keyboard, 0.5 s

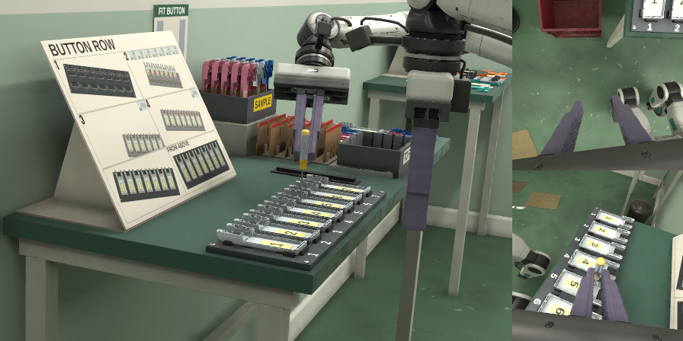R 98 278 1381, -8 70 -71, -99 0 11, 12. L 201 257 953, 0 100 0, 18 0 98, 51. Base. Camera 379, 1 22 97, 100 -6 0

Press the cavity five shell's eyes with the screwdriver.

R> d7 r5 w19 x12
